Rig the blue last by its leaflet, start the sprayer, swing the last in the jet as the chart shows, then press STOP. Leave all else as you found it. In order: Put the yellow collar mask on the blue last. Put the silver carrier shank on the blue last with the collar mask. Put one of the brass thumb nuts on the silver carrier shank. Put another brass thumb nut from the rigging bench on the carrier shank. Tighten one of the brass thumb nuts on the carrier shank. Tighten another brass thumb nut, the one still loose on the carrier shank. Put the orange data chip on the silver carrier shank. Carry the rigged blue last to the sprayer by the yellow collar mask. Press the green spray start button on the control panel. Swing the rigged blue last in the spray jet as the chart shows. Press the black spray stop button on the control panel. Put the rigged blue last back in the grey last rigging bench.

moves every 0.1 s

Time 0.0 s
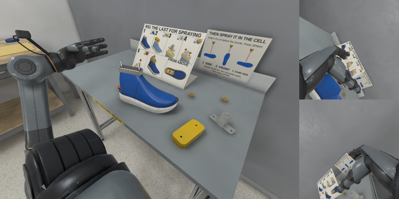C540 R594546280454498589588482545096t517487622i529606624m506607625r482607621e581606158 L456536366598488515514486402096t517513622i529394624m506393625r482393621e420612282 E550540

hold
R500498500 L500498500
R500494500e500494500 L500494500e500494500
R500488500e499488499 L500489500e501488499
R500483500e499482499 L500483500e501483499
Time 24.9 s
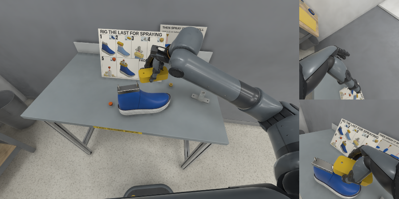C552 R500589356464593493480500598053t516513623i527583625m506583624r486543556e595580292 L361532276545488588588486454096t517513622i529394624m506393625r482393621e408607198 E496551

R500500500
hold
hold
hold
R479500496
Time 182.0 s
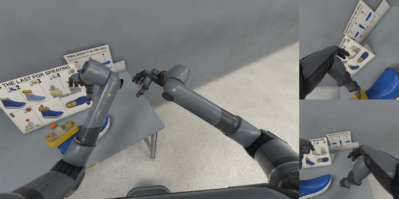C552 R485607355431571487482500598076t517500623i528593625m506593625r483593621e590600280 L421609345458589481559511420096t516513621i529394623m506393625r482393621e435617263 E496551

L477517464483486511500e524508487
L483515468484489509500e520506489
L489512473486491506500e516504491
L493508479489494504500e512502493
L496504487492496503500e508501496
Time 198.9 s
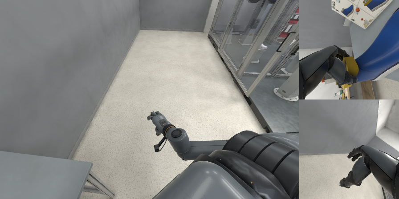C545 R506648346482591538461458582076t517500623i528593625m506593625r483593621e604584286 L375624155537571440585500553051t517490624i526422625m506422625r485422621e458623177 E464545

L501496502 B500500426
B500500423
B500500420
R502500500 B500500418
Li499523494 B500500415
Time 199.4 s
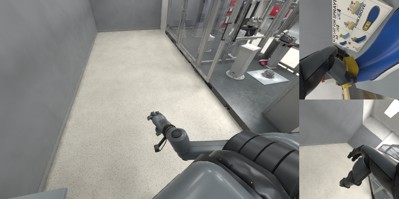C545 R506648345482591538461458582076t517500623i528593625m506593625r483593621e603584287 L375624155537571440585500553051t517490624i526422625m506422625r485422621e459623176 E464545

B500500414
L501495502 B500500413
B500500413
B500500412
B500500412
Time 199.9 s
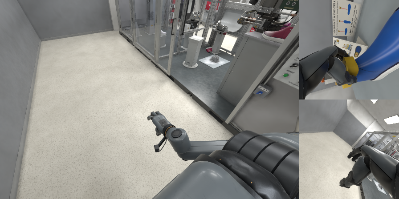C545 R506648345482591538461458582076t517500623i528593625m506593625r483593621e603584287 L375624155537571440585500553051t517490624i526422625m506422625r485422621e458623176 E464545

B500500413
B500500414
B500500415
B500500417
B500500419
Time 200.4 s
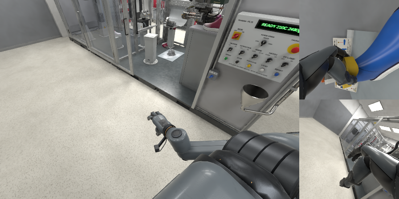C545 R506648345482591538461458582076t517500623i528593625m506593625r483593621e604584286 L375624155537571440585500553051t517490624i526422625m506422625r485422621e458623176 E464545

B500500421
L501496501 B500500424
B500500427
B500500431
B500500434
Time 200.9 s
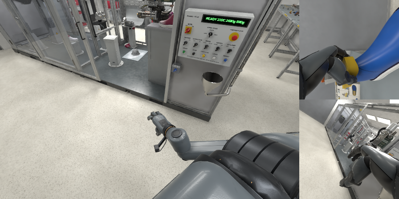C545 R506648345482591538461458582076t517500623i528593625m506593625r483593621e604584286 L375624155537571440585500553051t517490624i526422625m506422625r485422621e458623177 E464545

R501500501 B500500439
B500500443
L502496501 B500500448
B500500452
R501500500 B500500457
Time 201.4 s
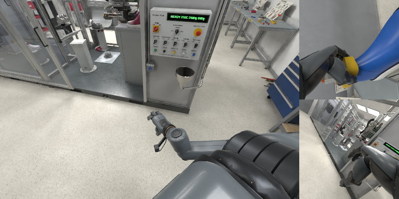C545 R506648345482591538461458582076t517500623i528593625m506593625r483593621e604584285 L375624155537571440585500553051t517490624i526422625m506422625r485422621e458623177 E464545

B500500463
B500500469
L501496500 B500500474
B500500479
B500500485
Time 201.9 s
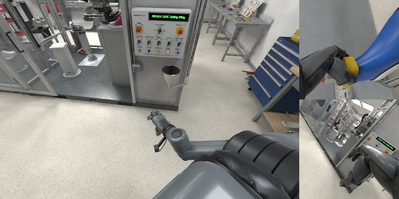C545 R506648345482591538461458582076t517500623i528593625m506593625r483593621e605584284 L376624155537571440585500553051t517490624i526422625m506422625r485422621e458623177 E464545

R500500501 B500500491
hold
L501496501 B502500499
B506500500
R501501501500499500500 B511500500
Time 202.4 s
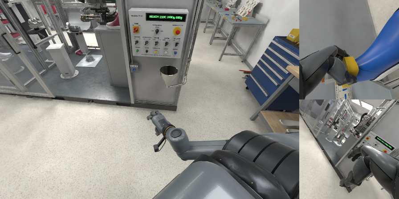C545 R505648346482591538461458582076t517500623i528593625m506593625r483593621e605585284 L375624155537571440585500553051t517490624i526422625m506422625r485422621e457623178 E464545

B516500501
B520500501
B525500500
B529500500
B533500500
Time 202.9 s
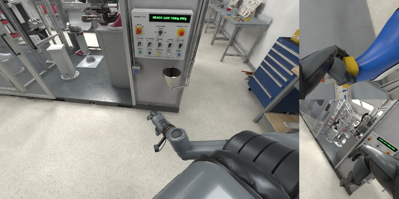C545 R506648346482591538460458582076t517500623i528593625m506593625r483593621e606584283 L376624155537571440585500553051t517490624i526422625m506422625r485422621e458623177 E464545

B537500500
B541500500
B545500500
B548500500
B552500500
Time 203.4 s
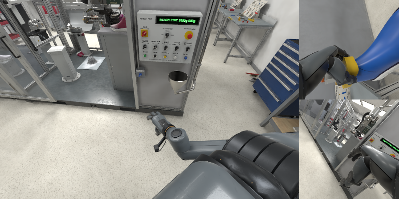C545 R506648346482591538460458582076t517500623i528593625m506593625r483593621e607584282 L376624155537571440585500553051t517490624i526422625m506422625r485422621e459623176 E464545

B555500499
B558500499
B561500500
B564500500
B566500500
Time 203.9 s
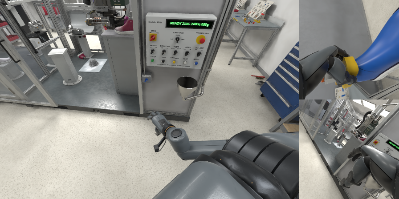C545 R506648346482591538460458582076t517500623i528593625m506593625r483593621e607584281 L376624155537571440585500553051t517490624i526422625m506422625r485422621e459623175 E464545

B569500500
B571500500
B572500500
B573500499
B574500499
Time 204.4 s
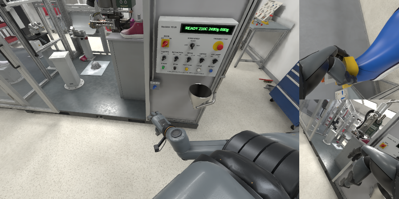C545 R506648346482591538460458582076t517500623i528593625m506593625r483593621e608584281 L376624155537571440585500553051t517490624i526422625m506422625r485422621e460623174 E464545

B575500499
B576500500
B576500500
B576500500
B576500500
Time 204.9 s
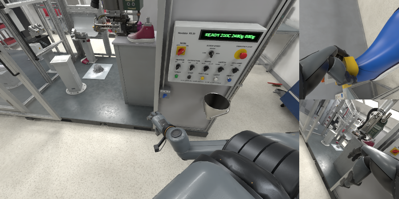C545 R506648345482591538460458582076t517500623i528593625m506593625r483593621e608584280 L376624154537571440585500553051t517490624i526422625m506422625r485422621e460623174 E464545

B575500500
B574500500
B573500499
R502500500 B572500499
B570500500
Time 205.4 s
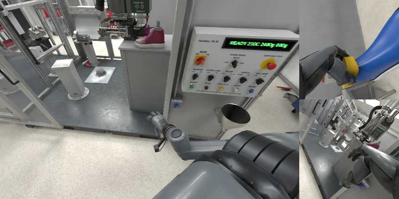C545 R506648345482591538460458582076t517500623i528593625m506593625r483593621e608584281 L376624154537571440585500553051t517490624i526422625m506422625r485422621e460623174 E464545

B568500500
B567500500
B564500500
B561500500
B558500500
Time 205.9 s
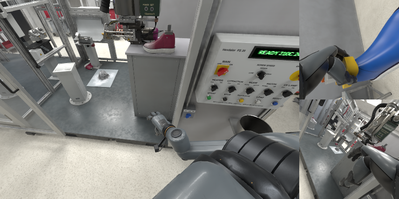C545 R506648345482591538460458582076t517500623i528593625m506593625r483593621e607584281 L376624154537571440585500553051t517490624i526422625m506422625r485422621e460623175 E464545

B555500499
B552500499
B548500500
B545500500
B541500500
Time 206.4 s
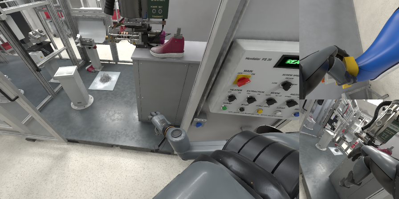C545 R506648345482591538460458582076t517500623i528593625m506593625r483593621e607584282 L376624154537571440585500553051t517490624i526422625m506422625r485422621e459623175 E464545

B538500500
B533500500
Lt499458489i499523495r499505500 B529500500
B524500500
B520500500
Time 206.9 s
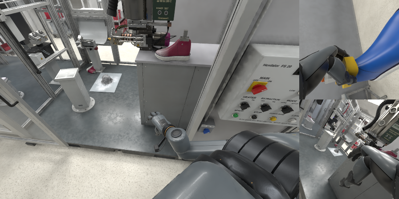C546 R506649345482591538460458582076t517500623i528593625m506593625r483593621e606584282 L376624154537571440585500553051t515490624i526422625m506421625r485421621e458623176 E464545

B516500500
B511500500
B506500500
hold
Lt502458489i499523495m500514496r499506499
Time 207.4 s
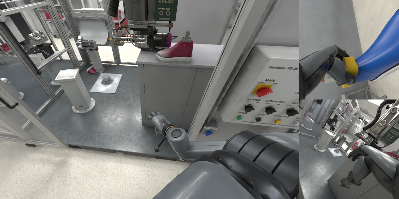C545 R506648345482591538460458582076t517500623i528593625m506593625r483593621e606584284 L376624154537571440585500553051t515490624i526422625m506421625r485421621e458623177 E464545

hold
hold
hold
hold
hold
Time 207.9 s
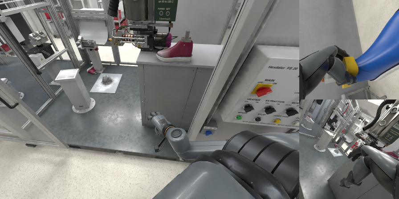C545 R506648345482591538460458582076t517500623i528593625m506593625r483593621e605584284 L376624154537571440585500553051t516490624i526422625m506421625r485421621e458623177 E464545

hold
hold
hold
hold
E506499
E527494
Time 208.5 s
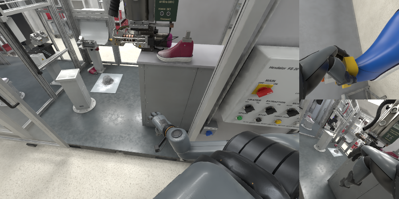C545 R507648345482591538461458582076t517500623i528593625m506593625r483593621e606584282 L375624156536571440586500552051t516490624i526422625m506421625r485421621e457623178 E465545

E558486
E592478
Lt503458489i499523495r499506499 E619471
Li499523495r499506499 E634468
Li499523495r499506499 E633468
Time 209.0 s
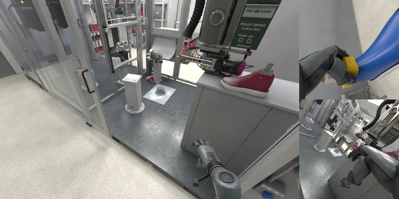C538 R567651323505591542509458590076t517500623i528593625m506593625r483593621e619587218 L355627229500571430600500500051t517490624i526422625m506422625r485422621e437626206 E496537

Li499523495r499505500 E617472
Li499523494r499505500 E589478
Li499523494r499505500 E553487
Li499523494r499506499
Li499523495r499506499
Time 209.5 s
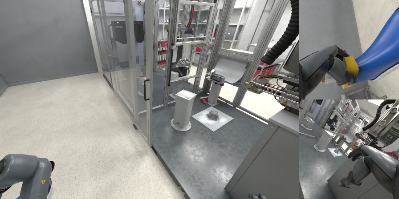C533 R597654290520591537542458580076t517500623i528593625m506593625r483593621e607590173 L367629282474571435593500463051t517490624i526422625m506422625r485422621e434628230 E518532

Li499523495r499506499
Li499523494r499505499
Li499523494r499505500
Li499523494r499505500
Li499523494r499505500
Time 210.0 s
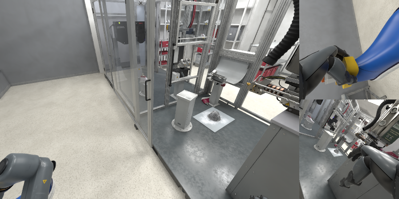C533 R598654289520591537543458580076t517500623i528593625m506593625r483593621e606590172 L367629283473571435593500462051t517490624i526422625m506422625r485422621e434628230 E518532

Li499523494r499506499 B505500501
Li499523495r499506499 B514500502
Li499523495r499506499 B523500504
Li499523494r499505499 B531500506
Li499523494r499505499 B539500508
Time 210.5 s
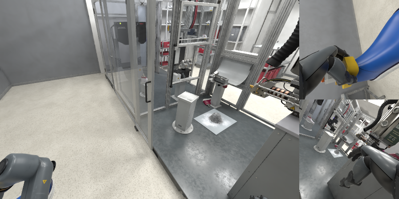C532 R598653289520591537543458580076t517500623i528593625m506593625r483593621e606590171 L367629283473571435593500462051t517490624i526422625m506422625r485422621e433628229 E518532

Li499523494r499505500 B547500510
Li499523494r499505500 B553501511
Li499523494r499505500 B559501512
Li499523494r499506499 B564501512
Li499523495r499506499 B567501511
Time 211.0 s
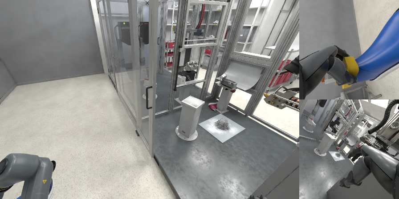C532 R598653289520591537543458580076t517500623i528593625m506593625r483593621e605590169 L367629283473571435593500462051t517490624i526422625m506422625r485422621e433628227 E518532

Lt501458488i499523494r499506499 B569501513
Li499523494r499505499 B571501513
Li499523494r499505499 B570501513
Li499523495r499505500 B569501513
Li499523495r499505500 B567501512
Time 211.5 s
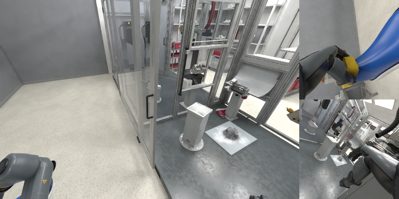C533 R598654289520591537543458580076t517500623i528593625m506593625r483593621e605590168 L367629282473571435593500462051t517490624i526422625m506422625r485421621e432628226 E518532

Li499523495r499505500 B563501511
Li499523495r499506499 B558501510
Lt501458489i499523495r499506499 B553500509
Li499523495r499506499 B546500508
Li499523495r499506499 B538500508
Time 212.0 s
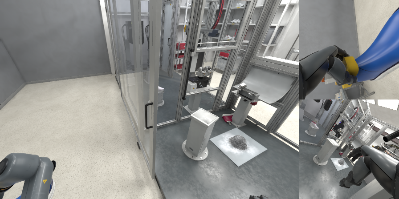C533 R598654289520591537543458580076t517500623i528593625m506593625r483593621e605589169 L367629282473571435593500462051t517490624i526422625m506421625r485422621e433628227 E518532

Li499523495r499505499 B531500507
Li499523495r499505499 B522500504
Li499523495r499505500 B513500502
Li499523494r499505500
Li499523495r499505500
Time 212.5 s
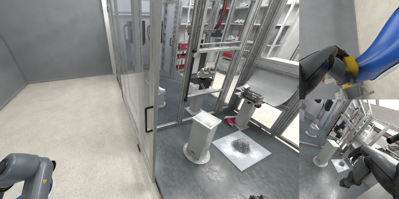C533 R598654289520591537543458580076t517500623i528593625m506593625r483593621e606589172 L367629282473571435593500462051t517489624i526422625m506421625r485421621e433628229 E518532

Lt500458489i499523495r499506499 B501500501
Li499523495r499506499 B503500501
Li499523495r499506499 B504500501
Li499523495r499505500 B504500501
Li499523495r499505500 B505500501
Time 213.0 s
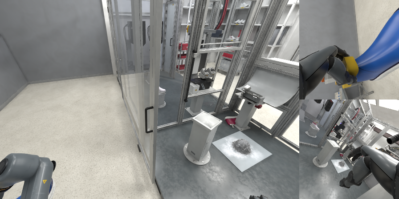C533 R598654289520591537543458580076t517500623i528593625m506593625r483593621e606589172 L367629282473571435593500462051t517489624i526422625m506421625r485421621e433628229 E518532

Li499523495r499505499 B506500501
Li499523495r499506499 B507500501
Li499523495r499506499 B507500502
Li499523495r499505500 B508500502
Li499523495r499505500 B509500502
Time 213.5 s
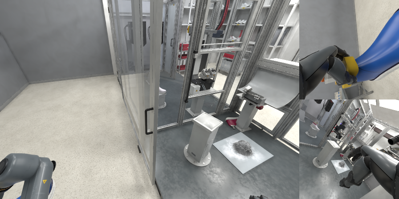C533 R598654289520591537543458580076t517500623i528593625m506593625r483593621e606590172 L367629283473571435593500462051t516489624i526422625m506421625r485421621e434628229 E518532

Li499523495r499506500 B509500502
Li499523495r499506499 B510500502
Lt501458489i499523495r499506499 B510500502
Li499523495r499506499 B510500502
Li499523495r499506499 B511500502
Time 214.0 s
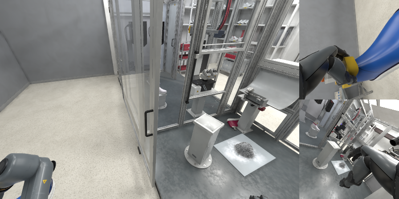C533 R598654289520591537543458580076t517500623i528593625m506593625r483593621e606590172 L367629283473571435593500462051t516489624i526422625m506421625r485421621e433628229 E518532

Li499523495r499506499 B511500502
Li499523495r499506499 B511500502
Li499523495r499505500 B511500502
Li499523495r499505500 B511500502
Li499523495r499505500 B510500502
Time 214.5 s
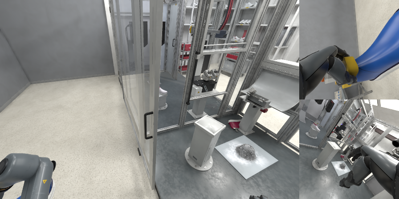C533 R598654289520591537543458580076t517500623i528593625m506593625r483593621e606590172 L367629283473571435593500462051t516489624i526422625m506421625r485421621e433628229 E518532

Li499523495r499506499 B510500502
Li499523495r499506499 B510500502
Li499523495r499506499 B510500502
Li499523495r499506499 B509500502
Li499523495r499506499 B508500502
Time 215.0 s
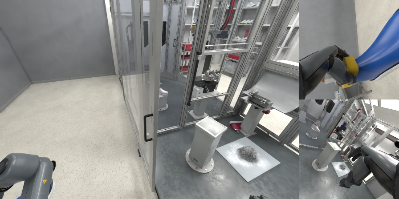C533 R598654289520591537543458580076t517500623i528593625m506593625r483593621e606590172 L367629282473571435593500462051t516489624i526422625m506421625r485421621e433628229 E518532

Li499523495r499505500 B508500501
Li499523495r499505500 B507500501
Li499523495r499505500 B506500501
Li499523495r499506499 B505500501
Li499523495r499506499 B505500501
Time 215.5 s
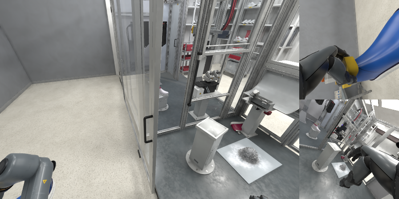C533 R598654289520591537543458580076t517500623i528593625m506593625r483593621e606590172 L367629283473571435593500462051t516489624i526422625m506421625r485421621e434628230 E518532

Li499523495r499506499 B504500501
Li499523495r499506499 B503500500
Li499523495r499506499
Li499523495r499505500
Li499523495r499505500
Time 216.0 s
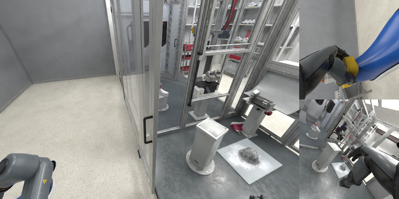C533 R598654289520591537543458580076t517500623i528593625m506593625r483593621e606590172 L367629283473571435593500462051t516489624i526422625m506421625r485421621e434628230 E518532

Lt502458489i499523495r499505500
Li499523495r499506499
Li499523495r499506499
Li499523495r499506499
Li499523494r499505499
Li499523494r499505500
Li499523494r499505500
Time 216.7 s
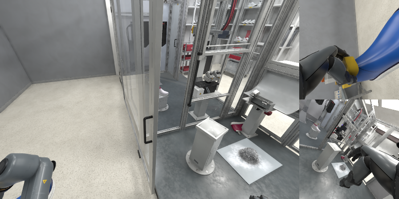C533 R598654289520591537543458580076t517500623i528593625m506593625r483593621e606590172 L367629283473571435593500462051t517490624i526422625m506421625r485421621e434628230 E518532

Li499523495r499505500
Li499523495r499506499
Li499523495r499506499
Lt501458489i499523495r499506499
Li499523495r499505499
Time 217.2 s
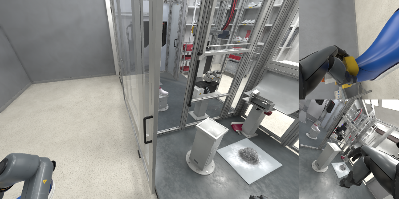C533 R598654289520591537543458580076t517500623i528593625m506593625r483593621e606590172 L367629283473571435593500462051t517490624i526422625m506421625r485421621e434628230 E518532

Li499523495r499505499
Li499523495r499505500
Li499523495r499505500
Li499523495r499505500
Li499523495r499506499
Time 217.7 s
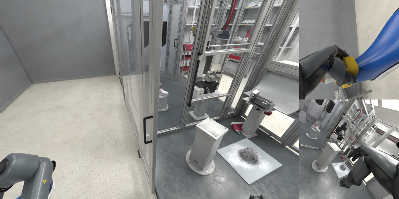C533 R598654289520591537543458580076t517500623i528593625m506593625r483593621e606590172 L367629283473571435593500462051t517489624i526422625m506421625r485421621e434628230 E518532

Li499523495r499506499
Li499523495r499506499
Li499523495r499505499
Li499523494r499505500
Li499523495r499505500
Li499523495r499505500
Li499523495r499506499
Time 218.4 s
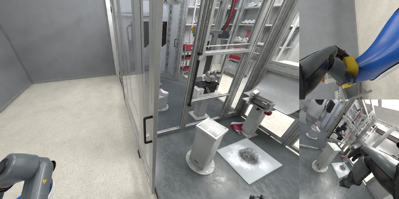C533 R598654289520591537543458580076t517500623i528593625m506593625r483593621e606590172 L367629283473571435593500462051t517489624i526422625m506421625r485421621e434628230 E518532

Li499523495r499506499 B500500499
Li499523495r499506499 B500500495
Li499523495r499505499 B500500490
Li499523494r499505499 B500500486
Li499523494r499505500 B500500485
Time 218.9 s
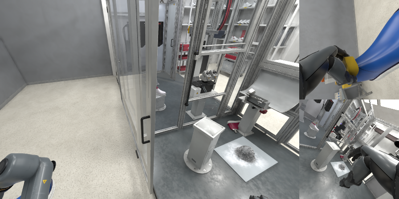C533 R598654289520591537543458580076t517500623i528593625m506593625r483593621e607590173 L367629283473571435593500462051t517489624i526422625m506421625r485421621e434628229 E518532

Li499523495r499505500 B500500486
Li499523495r499505500 B500500488
Li499523495r499506499 B500500492
Li499523495r499506499
Li499523495r499506499
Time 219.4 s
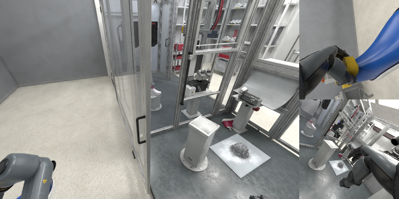C533 R598654289520591537543458580076t517500623i528593625m506593625r483593621e606590172 L367629283473571435593500462051t517490624i526422625m506421625r485421621e434628230 E518532

Li499523495r499505499
Li499523495r499505499
Lt500458489i499523495r499505500
Li499523495r499505500
Li499523495r499505500
Li499523495r499506499
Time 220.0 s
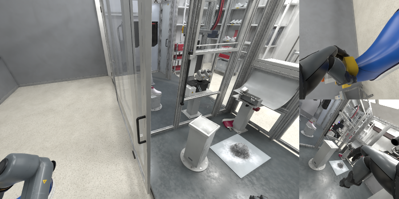C533 R598654289520591537543458580076t517500623i528593625m506593625r483593621e606590172 L367629283473571435593500462051t516489624i526422625m506421625r485421621e434628230 E518532

Li499523495r499506499
Lt501458489i499523495r499506499
Li499523495r499506499
Li499523495r499505500
Li499523495r499505500
Li499523495r499505500
Li499523495r499506499
Li499523495r499506499
Li499523495r499506499
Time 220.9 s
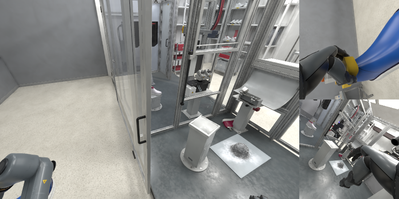C533 R598654289520591537543458580076t517500623i528593625m506593625r483593621e606590172 L367629283473571435593500462051t516489624i526422625m506421625r485421621e434628230 E518532

Li499523495r499506499
Li499523495r499506499
Li499523495r499505499
Li499523495r499505500
Li499523495r498505500
Li499523495r498505500
Li499523495r499506499
Li499523495r499506499
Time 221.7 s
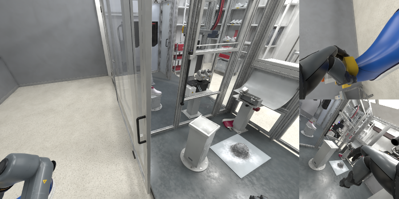C533 R598654289520591537543458580076t517500623i528593625m506593625r483593621e606590172 L367629283473571435593500462051t516489624i526422625m506421625r485421621e434628230 E518532

Lt502458489i499523495r498506499 B499500500
Li499523495r498505500 B492500500
Li499523495r498505500 B481500500
Li499523495r498505500 B475500500
Li499523495r498506499 B480500501
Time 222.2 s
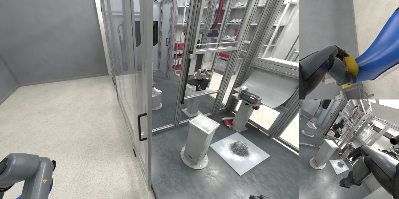C533 R598654289520591537543458580076t517500623i528593625m506593625r483593621e607590173 L367629283473571435593500462051t517489624i526422625m506421625r485421621e434628231 E518532

Li499523495r498506499
Li499523495r498506499 B499500500
Li499523495r498505499 B501500498
Li499523494r498505500 B501500497
Li499523495r498505500 B500500497
